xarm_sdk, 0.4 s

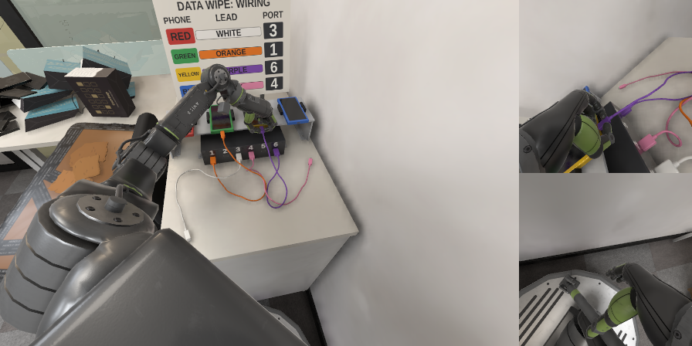R 43 -219 411, 13 57 -81, 9 -82 -57, 96, tips 15 -12 123, 21 106 124, 4 106 125, -13 107 122, -28 104 102. L 536 369 983, 11 -8 -99, -65 75 -13, 1, tips 19 -35 106, 19 -57 107, 6 -45 63, -10 -43 56, -22 -42 51. Base. Head 37 50. Camera 82 46 1434, 52 38 -77, 60 -80 0
right.set_servo_cartesian([42.9, -219.1, 411.0, -144.9, -8.9, 0.1])
right.set_gripper_position(850)
right.move_thumb(15.0, -12.1, 123.1)
right.move_index(21.1, 105.7, 124.2)
right.move_middle(4.0, 106.4, 125.3)
right.move_ring(-12.5, 106.7, 121.6)
right.move_little(-28.1, 104.4, 102.2)
left.set_servo_cartesian([535.8, 368.8, 982.6, -172.4, 1.6, -139.0])
left.set_gripper_position(9)
left.move_thumb(19.1, -35.1, 105.9)
left.move_index(18.8, -57.0, 107.2)
left.move_middle(6.2, -45.3, 62.6)
left.move_ring(-10.2, -42.8, 55.9)
left.move_little(-22.0, -42.0, 50.5)
base.move(0.0, 0.0, 0.0)
head.move(36.6, 50.0)

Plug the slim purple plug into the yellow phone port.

right.set_servo_cartesian([42.9, -218.9, 411.1, -144.9, -9.0, 0.1])
right.move_thumb(14.9, -12.0, 123.1)
right.move_index(21.1, 105.6, 124.3)
right.move_ring(-12.6, 106.7, 121.6)
left.set_servo_cartesian([534.7, 367.5, 981.3, -172.4, 1.5, -139.0])
left.set_gripper_position(0)
left.move_thumb(17.7, -50.1, 98.9)
left.move_index(22.8, -37.9, 91.3)
left.move_middle(6.2, -45.3, 62.5)
left.move_ring(-10.6, -42.3, 55.8)
left.move_little(-21.4, -41.2, 51.2)
